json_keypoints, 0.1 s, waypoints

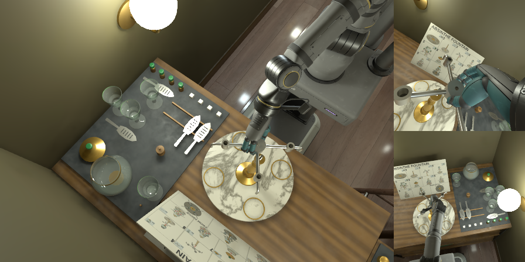R 490 -22 305, 3 24 -97, 99 -11 1, 32, tips 13 15 104, 20 60 105, 3 59 105. Base. Camera 770 -11 1044, -27 -21 -94, -61 79 0
{"arm": {"points": [486.3, -50.6, 421.6, 464.4, -18.8, 305.1, 516.0, -24.8, 305.3], "thumb": [12.8, 14.6, 104.4], "index": [19.6, 59.5, 105.2], "middle": [3.4, 58.7, 105.3]}, "base": [0.0, 0.0, 0.000]}

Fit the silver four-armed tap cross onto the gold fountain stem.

{"arm": {"points": [485.3, -43.7, 415.4, 467.8, -14.2, 298.9, 505.6, -15.2, 299.1], "thumb": [17.4, 53.5, 88.4], "index": [17.3, 38.1, 97.2], "middle": [4.2, 41.0, 97.8]}, "base": [0.0, 0.1, 0.000]}
